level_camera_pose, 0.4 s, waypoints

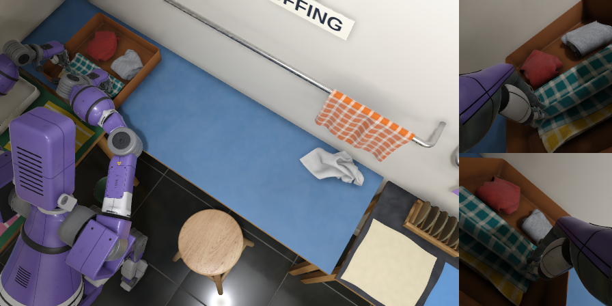R -486 1279 760, 3 100 5, 47 -6 88, 0, tips 14 38 124, 21 49 125, 6 51 126, -13 47 122. L -651 1279 873, 4 100 5, -56 7 -83, 0, tips 17 -39 125, 21 -52 126, 6 -48 125, -13 -47 122. Base. Camera 2126, 1 93 35, 100 -1 0
R379820440503600505547494588000t500500500i500500500m500500500r500500500 L337820468504600505444507417000t500500500i500500500m500500500r500500500 B500500500

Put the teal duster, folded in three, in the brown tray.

R376825436500600500549499587000t506537479i497477488m499486493 L335825465501600501444501417000t504461478i497526487m499512493
